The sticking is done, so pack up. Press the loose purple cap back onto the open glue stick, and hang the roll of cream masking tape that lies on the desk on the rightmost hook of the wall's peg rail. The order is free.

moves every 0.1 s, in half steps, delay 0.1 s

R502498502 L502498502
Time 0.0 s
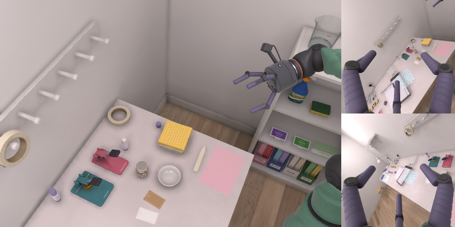C555 R557681392411523461466523591102e648632344 L556665269446529579584514552102e674638236

R502500500 L502500502
R502508500e500510500 L502508502e500510500
R504520499e500524500 L504518499e500524500
R504532501e500538500 L504532499e500538500
R502544502e500546500 L504544499e500546500
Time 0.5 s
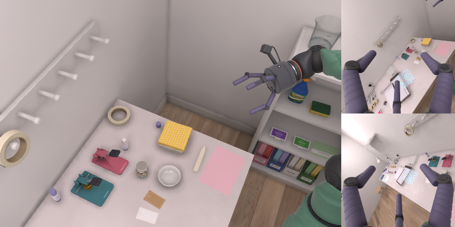C555 R557683392411523461466523591102e648634344 L556667269446529579584514552102e674639236

R502554502e499548504 L502556502e498548498
R502558500e499552504 L502558502e498552498
R502560502e499554504 L502558502e498556500
R502554500e500554502 L502554500e498554500
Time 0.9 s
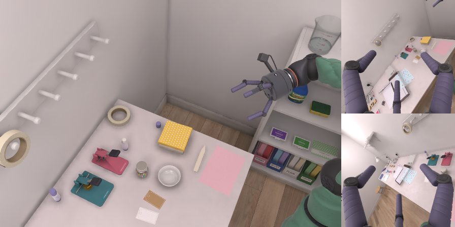C555 R557692392411523461466523591102e648642345 L556676269446529579584514552102e674647236

R504548499e500550500 L504548499e498552500
R504546499e500550500 L504546499e500550500
R502546502e500550500 L502546500e500550500
R502548502e500550502 L502548502e498550500
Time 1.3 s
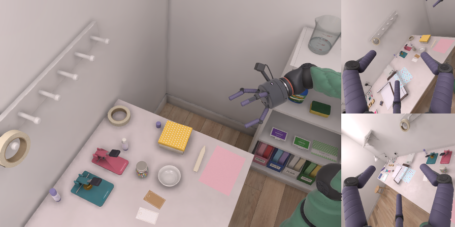C555 R557702391411523461466523591102e648651345 L556685269446529579584514552102e674657236

R502546502e500548500 L502546502e498548500
R502542500e500546500 L502542502e500546500
R502540500e502546500 L502540500e500544498
R502546500e500550500 L502546500e500548498
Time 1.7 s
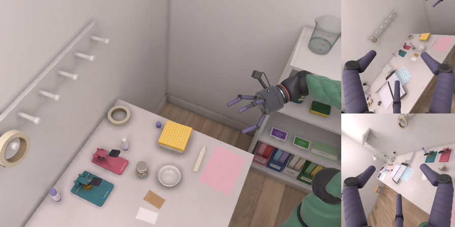C555 R557709392411523461466523591102e647659345 L556693269447529579584514552102e674665236

R502550502e500552500 L502550500e498552500
R502548502e500550500 L502546502e500550500
R504546501e500550500 L504546501e500550500
R504548499e500550500 L504548501e500552500
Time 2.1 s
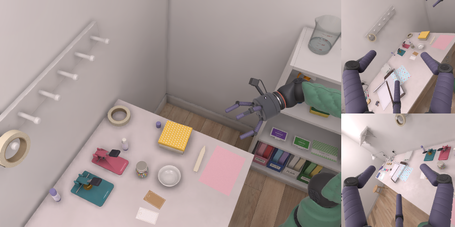C555 R557719392411523461466523591102e648668345 L556702269446529579584514552102e674673236

R502548500e500552500 L502548500e500552500
R502546500e502550500 L502544500e500550500
R502544502e502550500 L502544500e500550500
R502538502e502550498 L502540502e500550500
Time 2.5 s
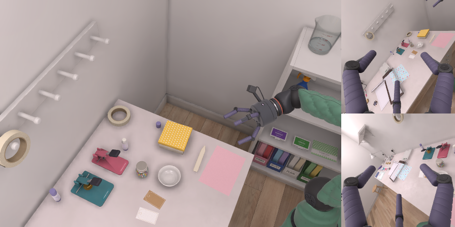C555 R557727392411523461466523591102e648677345 L556711269446529579584514552102e674682236

R502530502e503544495 L502530502e500544500
R502516500e503528495 Le500528500
L502504500
hold
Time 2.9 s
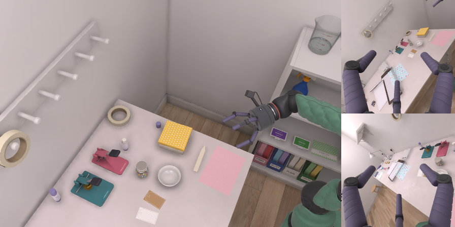C555 R557733392411523461466523591102e648685344 L556717269447529579584514552102e674690236

hold
hold
R483516509499494494500
R460536518500490486500
R434558530498484476500
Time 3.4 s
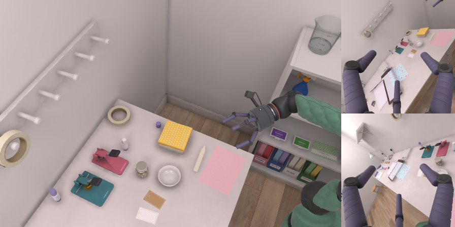C555 R557734392411523460465523591102e648685345 L556717269446529579584514552102e674690236

R417572539502482469500
R407580542505484467500 L502498502
R403584543511488466500
R403584543515492467500
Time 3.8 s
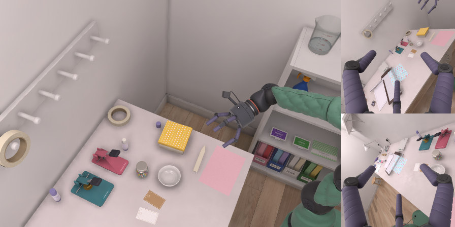C555 R543746398421537452460529587102e642685366 L556717269446529579584514552102e674690236

R403584545520494469496
R402582547524498472500
R402582547527500476487
R402580547531504479500
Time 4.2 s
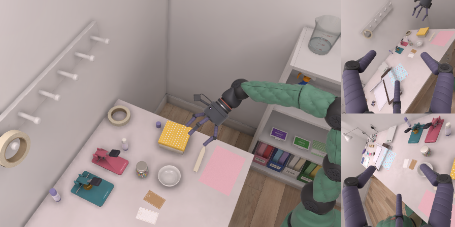C555 R526761405433557453461527588102e629690383 L556717269446529579584514552102e674690236

R402582547532506481479
R402580547534506485500
R402582547535508489490
R402582547535508493500
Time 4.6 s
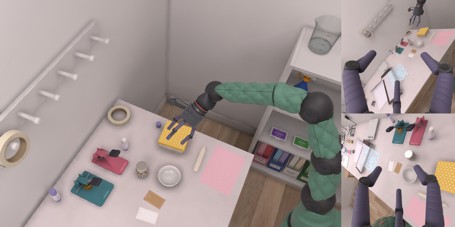C555 R511774412439570463465518592079e614697393 L556717269446529579584514552102e674690236

R404582546536510495488
R406584546536510497500
R407586544536510501491
R411592543537510503500
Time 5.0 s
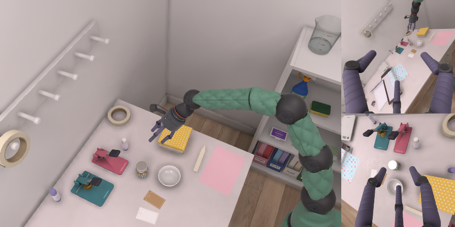C555 R493789420443580481469501595060e599706397 L556717269446529579584514552102e674690236

R417592540535508505500
R428584535531506506500
R442572529525506506500
R461552522519504505500
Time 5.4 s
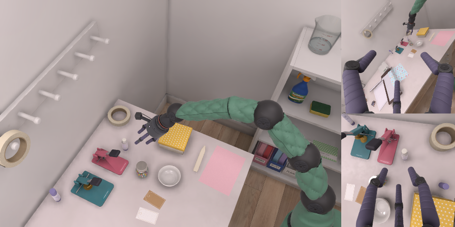C555 R476807428442581502474479594053e585718399 L556717269446530579584514552102e674690236

R476532514513504504500
R489516508
R495508505505502503500
hold
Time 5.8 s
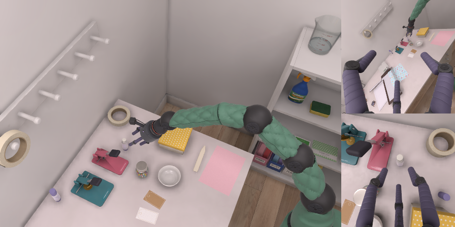C555 R470815431440579510476471593053e579724399 L556717269446530579584514552102e674690236

hold
hold
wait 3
R504494499
R504492499
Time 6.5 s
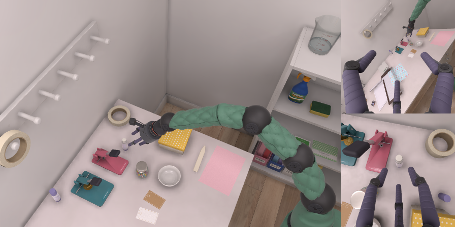C555 R470816432439579511477469592053e579724399 L556717269446530579584514552102e674690236

R504492499
R504492499
hold
hold
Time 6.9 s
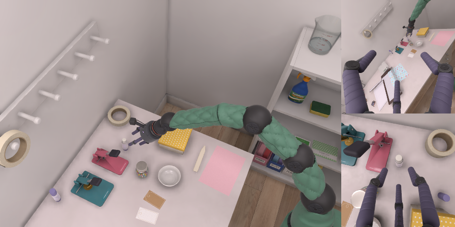C555 R470815432439579511477469592053e579724399 L556717269447530579584514552102e674690236

hold
R490510503
R477524507
R467540509
R465544509
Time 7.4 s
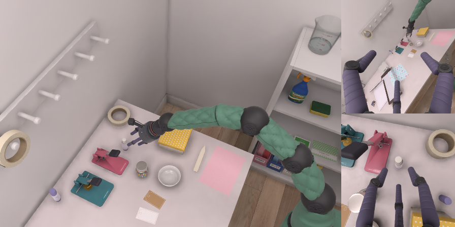C555 R468818432439579511477469592053e578726400 L556717269446529579584514552102e674690236

R467542509
R471536506
R474532504
R480526503
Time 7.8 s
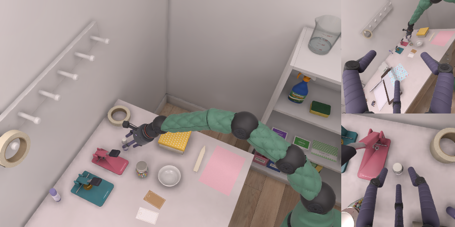C555 R462826434440579511477470592053e572735401 L556717269446530579584514552102e674690236

R488516502
hold
R500498500
R502494500502500500460
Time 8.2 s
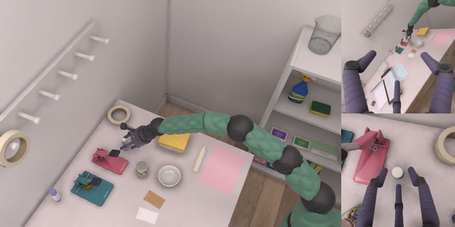C555 R459829434439579511477469592053e569740401 L556717269446530579584514552102e674690236

R502494500502500500460
R502494498500500500460
hold
R502496500500500500460
